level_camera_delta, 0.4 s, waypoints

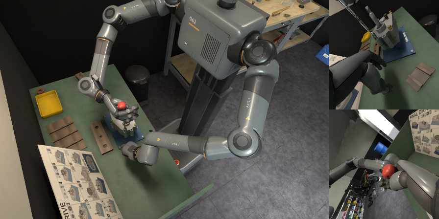R -49 672 467, 99 2 11, 10 25 -96, 0, tips 16 65 113, 23 42 119, 6 45 120, -15 69 121. L -58 927 366, 0 100 0, 79 0 -62, 58, tips 16 -9 124, 27 -84 125, 6 -84 125, -13 -40 67. Base. Camera 1807, 8 82 57, 99 -10 0

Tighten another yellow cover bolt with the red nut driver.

R501500497500505497500t503499501i500498499m500500501r500497500 L500500500500500500501t500500500i501500500m500500500r500500500 B500500500
